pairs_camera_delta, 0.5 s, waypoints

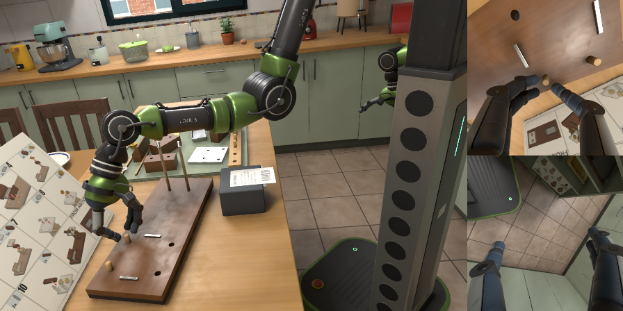R 549 -133 1238, -15 66 74, -59 -66 47, 126, tips 0 -75 146, 12 74 147, -12 74 147. L -246 167 729, 13 86 50, -64 46 -62, 18, tips 0 18 145, 12 -17 147, -12 -15 146. Base. Camera 1386, -11 -87 -47

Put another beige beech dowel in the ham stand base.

R: position x=+0 y=+0 z=+0 index index_x=+0 index_y=+0 index_z=+0 middle middle_x=+0 middle_y=+0 middle_z=+0 | L: position x=-31 y=-93 z=+71 rotation rx=+1.1 ry=+8.9 rz=+4.9 grip=+3 thumb thumb_x=+0 thumb_y=+0 thumb_z=+1 index index_x=+0 index_y=-1 index_z=+0 middle middle_x=+0 middle_y=-2 middle_z=+1 | base forward=+0 left=+0 turn_left=+0.0
